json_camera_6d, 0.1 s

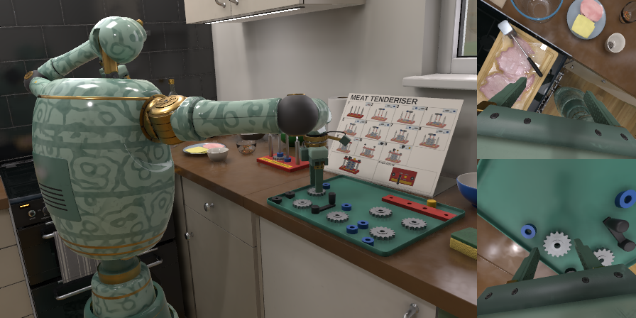R 231 75 1194, 6 96 27, 3 27 -96, 67. L -440 -239 1543, 25 84 48, 78 12 -61, 110. Base. Camera 446, -6 -96 -27
{"right": {"position": [0.231, 0.075, 1.194], "rotation": [0.998, -0.069, 0.007, 0.025, 0.268, -0.963], "gripper": 0.067}, "left": {"position": [-0.440, -0.239, 1.543], "rotation": [0.575, -0.523, 0.629, 0.780, 0.120, -0.614], "gripper": 0.110}, "base": [0.000, 0.000, 0.000]}

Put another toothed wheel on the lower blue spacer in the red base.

{"right": {"position": [0.232, 0.086, 1.196], "rotation": [0.998, -0.069, 0.007, 0.025, 0.268, -0.963], "gripper": 0.067}, "left": {"position": [-0.440, -0.239, 1.543], "rotation": [0.575, -0.523, 0.629, 0.780, 0.120, -0.614], "gripper": 0.110}, "base": [0.000, 0.000, 0.000]}
